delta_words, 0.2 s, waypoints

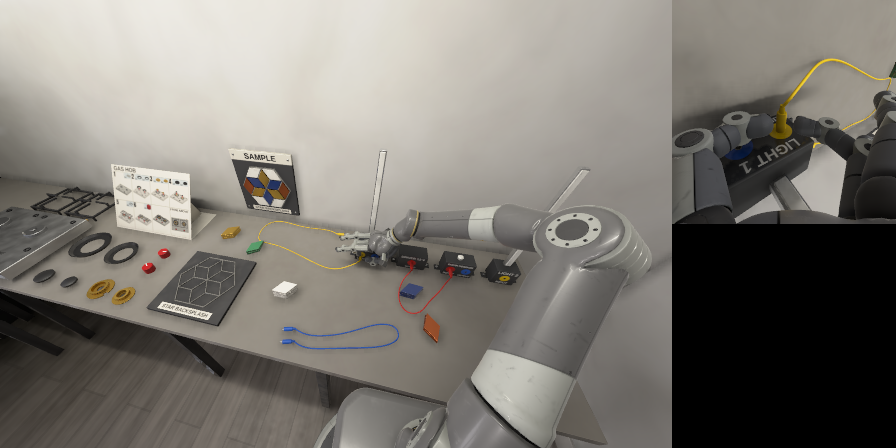R 104 703 586, -54 82 19, -80 -57 18, 21, tips 0 -24 157, 30 107 170, 0 20 160, -30 107 170. Base. Camera 751, 0 67 75, 100 0 0

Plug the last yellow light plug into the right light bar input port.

R right 2 up 38 near 15 tipaway 0 open 3t500498500i500515490m500502500r500514490 B500500500
